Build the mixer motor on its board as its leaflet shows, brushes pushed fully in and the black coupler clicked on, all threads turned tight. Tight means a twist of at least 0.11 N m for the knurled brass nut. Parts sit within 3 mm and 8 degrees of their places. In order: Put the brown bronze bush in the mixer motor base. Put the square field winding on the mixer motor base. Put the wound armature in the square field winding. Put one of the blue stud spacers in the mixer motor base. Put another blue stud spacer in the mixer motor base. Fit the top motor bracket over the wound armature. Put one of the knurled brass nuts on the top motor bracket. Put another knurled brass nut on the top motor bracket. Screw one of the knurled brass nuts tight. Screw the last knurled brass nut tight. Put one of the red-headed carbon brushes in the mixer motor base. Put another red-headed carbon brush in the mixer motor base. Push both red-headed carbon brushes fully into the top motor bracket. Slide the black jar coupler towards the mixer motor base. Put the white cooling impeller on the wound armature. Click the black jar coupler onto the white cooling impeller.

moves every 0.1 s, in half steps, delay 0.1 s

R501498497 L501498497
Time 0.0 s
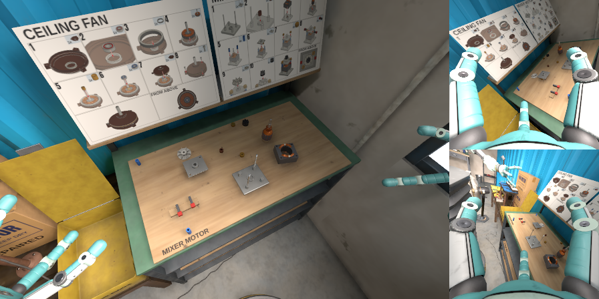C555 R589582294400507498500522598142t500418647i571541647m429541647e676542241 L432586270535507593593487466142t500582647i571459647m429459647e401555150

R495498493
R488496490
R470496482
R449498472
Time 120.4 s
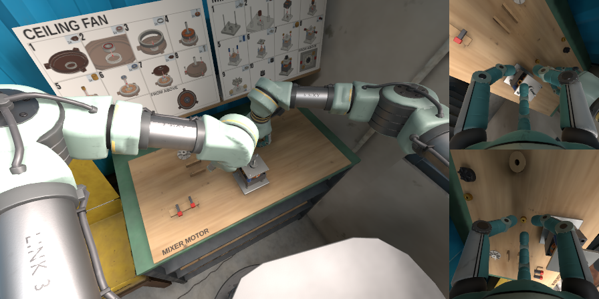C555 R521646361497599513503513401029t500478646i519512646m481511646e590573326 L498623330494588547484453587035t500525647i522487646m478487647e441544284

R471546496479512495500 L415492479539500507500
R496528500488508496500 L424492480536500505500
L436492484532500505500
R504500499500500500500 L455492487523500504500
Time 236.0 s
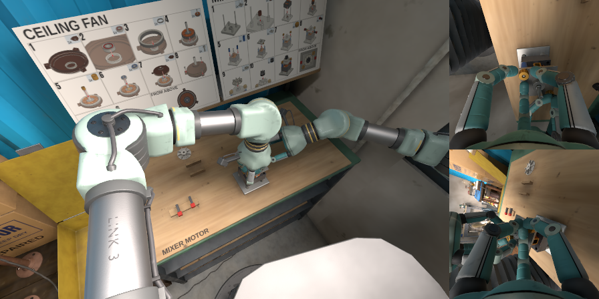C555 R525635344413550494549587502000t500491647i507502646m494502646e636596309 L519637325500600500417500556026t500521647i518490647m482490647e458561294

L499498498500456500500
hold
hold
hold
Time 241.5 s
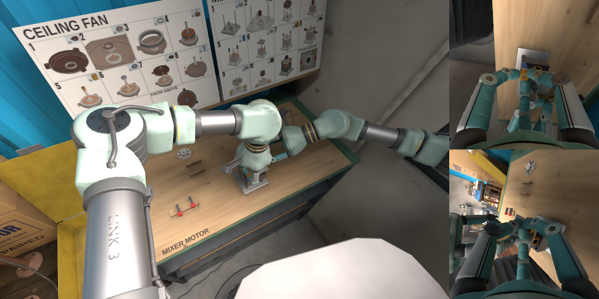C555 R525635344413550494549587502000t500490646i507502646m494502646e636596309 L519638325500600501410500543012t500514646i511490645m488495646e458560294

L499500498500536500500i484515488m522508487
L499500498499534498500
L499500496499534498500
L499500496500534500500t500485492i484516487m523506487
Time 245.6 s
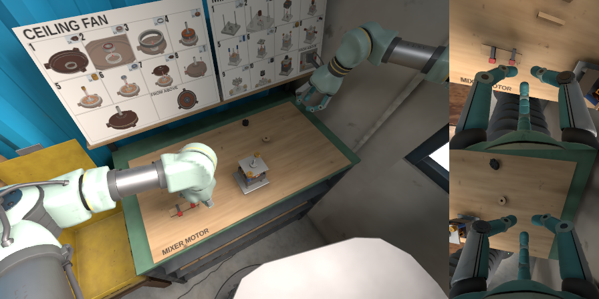C555 R570620388477596518597522508030t500477646i520511647m481511647e628556322 L478646311491598518535486593027t500521646i518489646m481490646e423575267

R512496510 L481532490504530509500
L493522494503520507500
L499512498502510506500
L502504499
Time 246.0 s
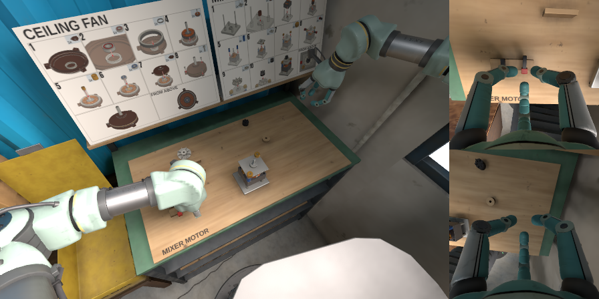C555 R573619392484597520599515508030t500477646i520511647m481511647e625555322 L473652308489597522554487583027t500521646i518489646m481490646e420580261

hold
hold
hold
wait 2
L502496499
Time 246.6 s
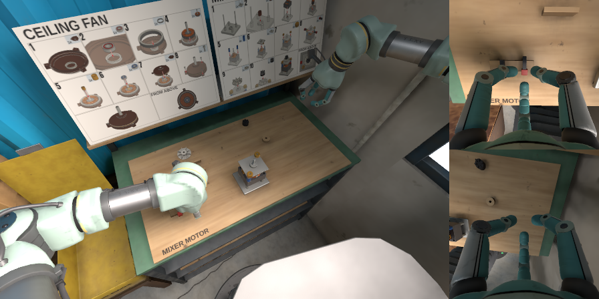C555 R573619392484597520599515508030t500477646i520511647m481511647e625555322 L473653309488597523555487582027t500521646i518489646m481490646e420581262

hold
hold
L501498497
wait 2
L501508497
L501518497
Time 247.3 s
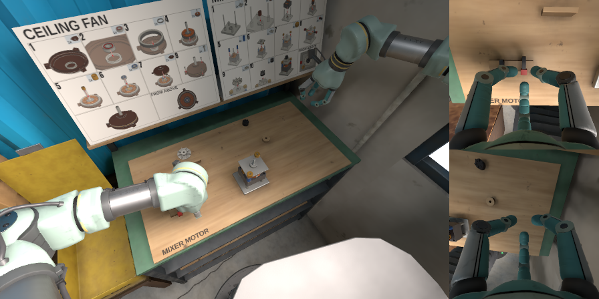C555 R573619392484597520599515508030t500477646i520511647m481511647e625555322 L473653309488597523555487582027t500521646i518489646m481490646e420580262

L500532496
L501538497
L501534497
L499522498
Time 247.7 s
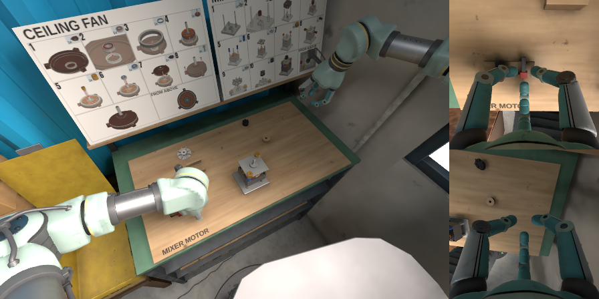C555 R573619392483597520599515508030t500477646i520511647m481511647e625555322 L473660309488597523555488582027t500521646i518489646m481490646e421584261

L499510498
hold
Li501500501
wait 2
Lt500496501i497502501m504502501
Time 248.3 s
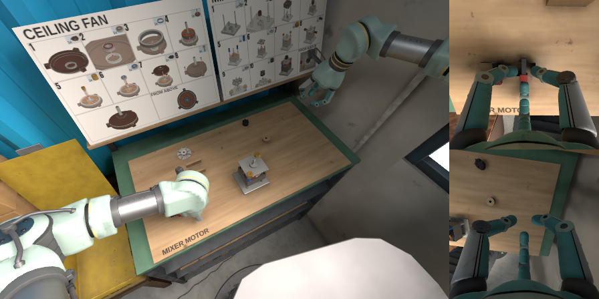C555 R573619392483597520599515508030t500477646i520511647m481511647e625555322 L473662309488597523555487582027t500521646i518489646m481490646e421586261

Lt500496500m504502500
Lt500495500i496502500m504502500
L501500497499500498500t500494500i495503500m505502500
Li495503500m504502500
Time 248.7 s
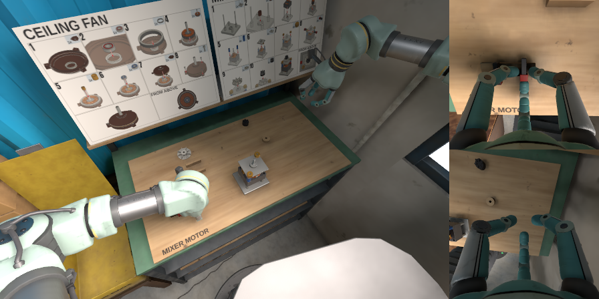C555 R573619392483597520599515508030t500477646i520511647m481511647e625555322 L473661309488597523555487582019t500517647i516491647m485492647e421586261

Lt500497499i496502499m503502499
L500502496t500492495i489506494m510506494
Lt500487493i483509490m516509490
Li483509490m516509490
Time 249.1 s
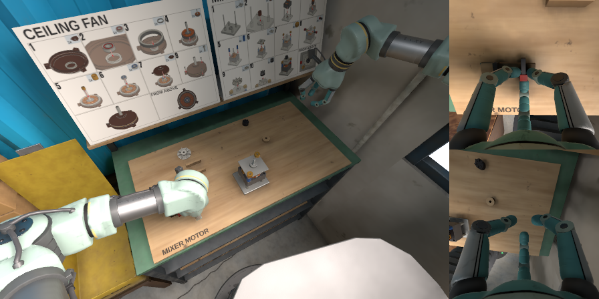C555 R573619392484597520599515508030t500477646i520511647m481511647e625555322 L473661309488597523555487582012t500513646i514493646m488494646e421586261

Lt500487493i482510489m516509490
R501496497 Lm516509490
hold
Lm517508490
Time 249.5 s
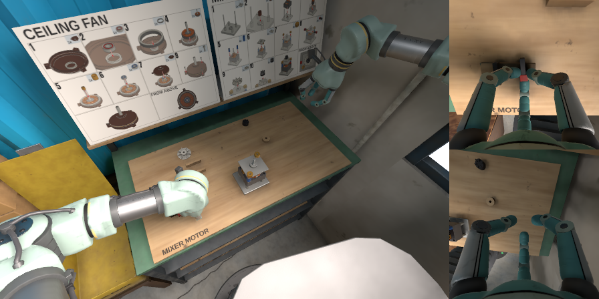C555 R573619392484597520599515508030t500477646i520511647m481511647e625555322 L473661309488597523555487582011t500513646i513493646m489494645e421586261

L501498497
L501494497
L501484497
L499462498499494498500t500492496i488507493m511505494
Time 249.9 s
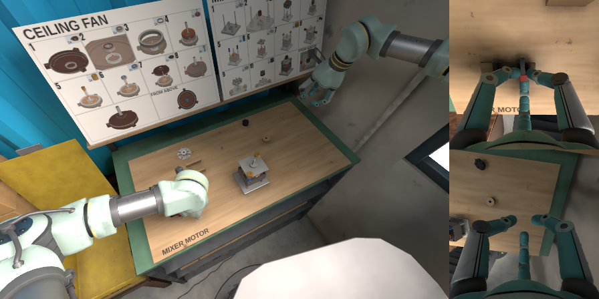C555 R573619392483597520599515508030t500477646i520511647m481511647e625555322 L473661309489597522555487582011t500513645i513492646m489494645e421586261

L499440498499488498500i488508493
L502418499499478496500m512505494
L502406499499472496500
L502398499497468497500
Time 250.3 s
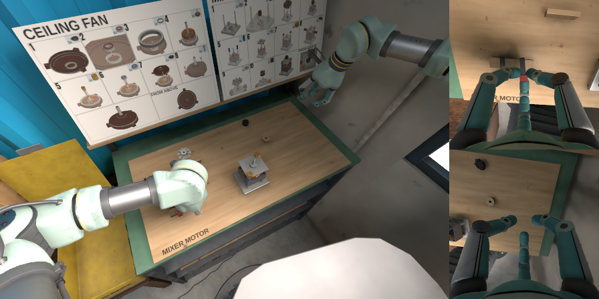C555 R573619392484597520599515508030t500477646i520511647m481511647e625555322 L473650309488597521547487587011t500513646i513492646m489494646e420580262

L504398500497466497500
L512406504496466495500t500491496i487508493m513505493
L521418511497466497500i488508493
L537434518497466497500
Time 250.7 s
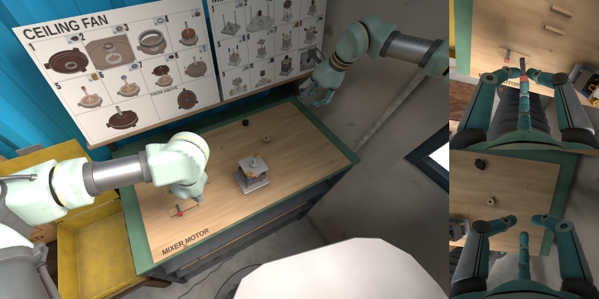C555 R573619392484597520599515508030t500477646i520511647m481511647e625555322 L474632309487598516526488596011t500513646i513492646m489494646e420565266

L550446526497466499500
L567462535497466499500
L580476542497466499500
L593490548497466499500
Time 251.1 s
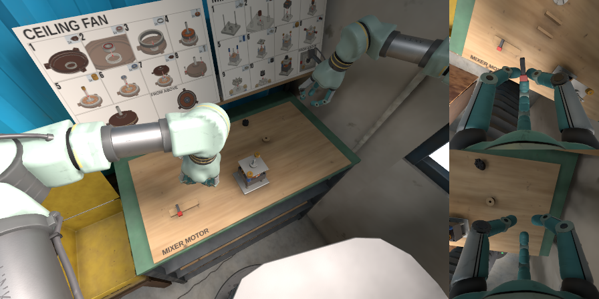C555 R573619392484597520599515508030t500477646i520511647m481511647e625555322 L484623315485598511504489599011t500513646i513492646m489494646e429554276

L602500553497466499500
L607504556497466499500
L609506555500466500500
L609506555500466500500
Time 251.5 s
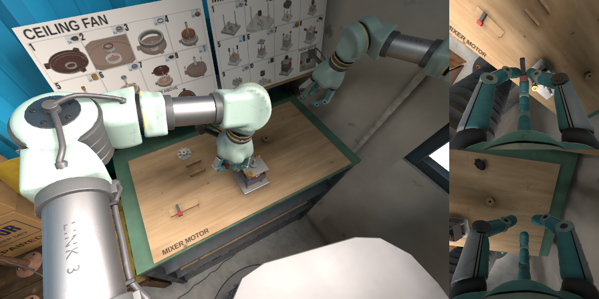C555 R574619392483597520599515508030t500477646i520511647m481511647e625555322 L504623325483598505482492598011t500513646i513492646m489494646e449551290

L609506555500466500500
L609506555500466500500
L607506556501466502500i487509493m514505493
L600508554501466502500t500489494i485510491m515506491
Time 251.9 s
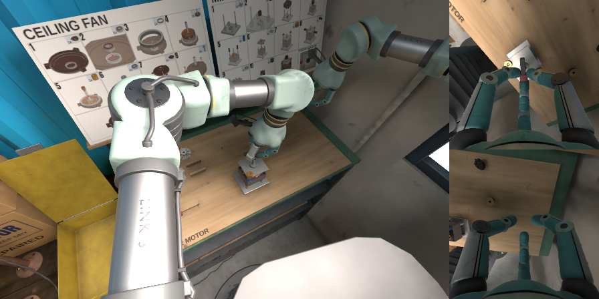C555 R574619392483597520599515508030t500477646i520511647m481511647e625555322 L524625336482598501460492591011t500513646i513493646m489494646e473551299

L591510549501466502500t500488494i483511490m517507490
L575516540501466502500t500487493i482511488m517507489
L558522529501466504500i482511489
L534530517501466504500m517507490
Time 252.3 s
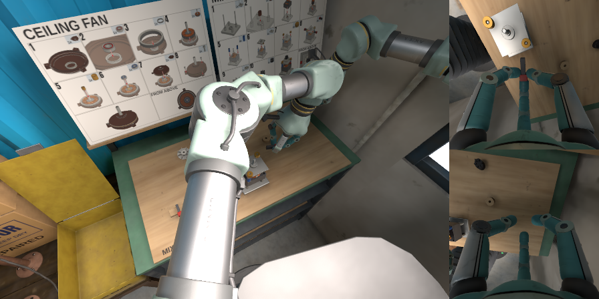C555 R574619392483597520599515508030t500477646i520511647m481511647e625555322 L541628345480598495441492580011t500513646i513493646m489494645e499555301

L517538506501466504500t500490495i485510491m514506492
L495544498502466506500t500492496i487508493m511504494
L483546489500468506500
L475542484501474504500
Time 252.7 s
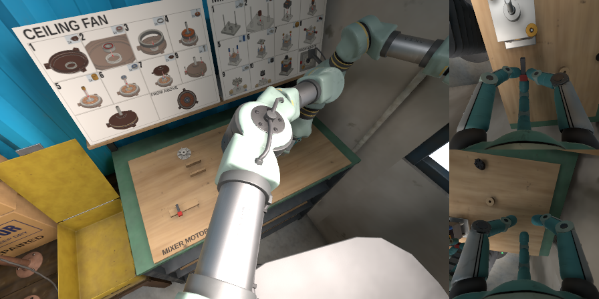C555 R574619392483597520599515508030t500477646i520511647m481511647e625555322 L544636346478597491425489565011t500513646i513493646m489494645e512563299

L477536483501478504500m512504494
L480526486501486502500
L488516490501490502500
L491504493
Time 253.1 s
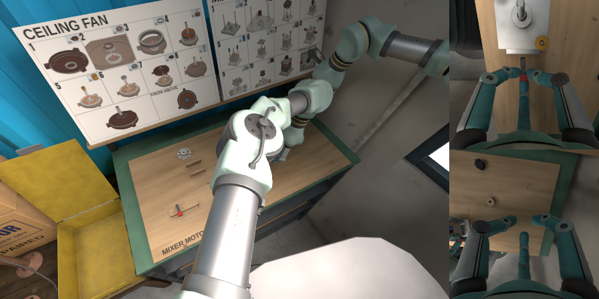C555 R573619392483597520599515508030t500477646i520511647m481511647e625555322 L541643344478597488417488555011t500513646i513493646m489494645e509567299

hold
L498496494
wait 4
L495496493
hold
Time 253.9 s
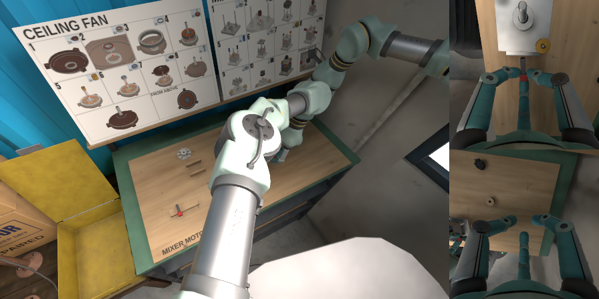C555 R574619392483597520599515508030t500477646i520511647m481511647e625555322 L540643344477597488417487554011t500513646i513493646m489494645e509568299

hold
hold
L495496493499502498500
L495496491499504496500
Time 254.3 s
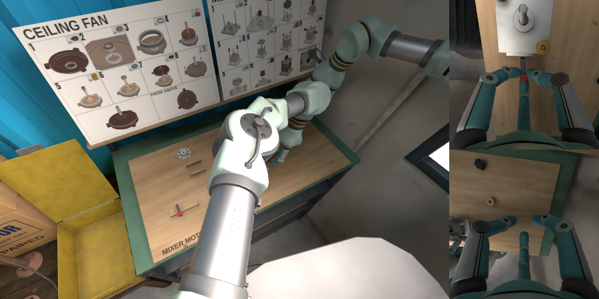C555 R574619392483597520599515508030t500477646i520511647m481511647e625555322 L540643344477597488417487554011t500513646i513493646m489494645e508567299

L490496491500506494500
L488496490501508491500
L485496489
L487496488500504496500
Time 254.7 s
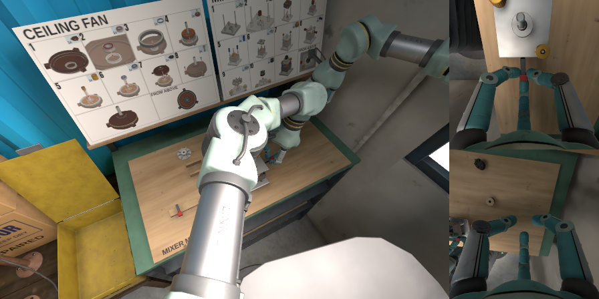C555 R574619392483597520599515508030t500477646i520511647m481511647e625555322 L538643343481597489419491558011t500513646i513493646m489494645e503566300

L489496489
L488496492
L489498493t500491496i485510491m514506493
L489498493t500489495i483511490m516508491
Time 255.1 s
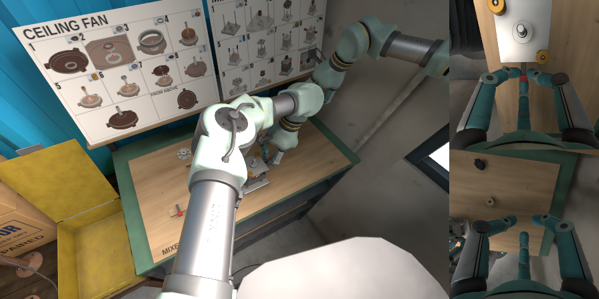C555 R574620392483597520599515508030t500477646i520511647m481511647e625555322 L537643342482598489419492559012t500513646i513492646m489493646e499565300

Lt500488494i482512488m518509489
hold
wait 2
Lt500494497i491506495m509505495
Lt500499500i499500500m501500500
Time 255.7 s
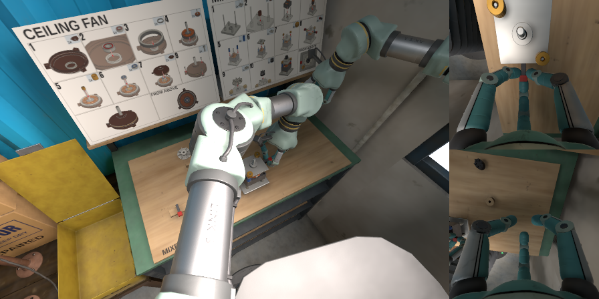C555 R574620392483597520599515508030t500477646i520511647m481511647e625555322 L537643342482598489419492559011t500513646i513493646m489493646e498565301

L492496495t500502500i501499500m499499500
Lt500503500i502499500m498499500
Lt500504499i504499499m498499499
Lt500504500m499499499
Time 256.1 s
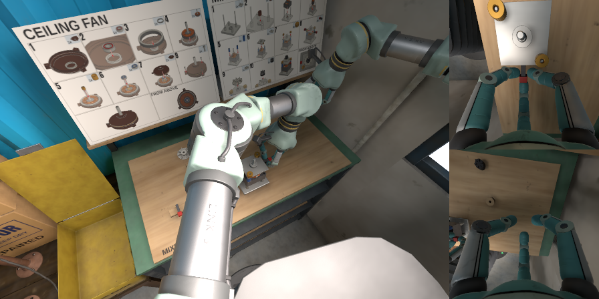C555 R573619392483597520599515508030t500477646i520511647m481511647e625555322 L536643341482598489419492558018t500515646i514491646m484490647e497565301

Li502499500
Lm500500499
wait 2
L499492496
L499488496
